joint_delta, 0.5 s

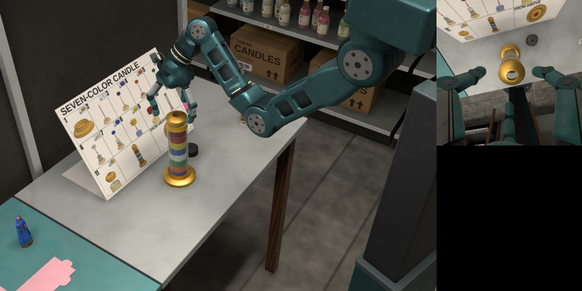R joints -11 35 99 31 -104 144, 546 142 264, 1 0 -100, -46 -89 0, 93, tips 0 -55 152, 47 27 153, -47 27 153. Torso joints 812. Base. Camera -420 803 1114, 59 -49 -64, -63 -77 1

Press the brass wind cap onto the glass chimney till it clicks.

R432450644475439591517t500492500i508504500m492504500 B500500500
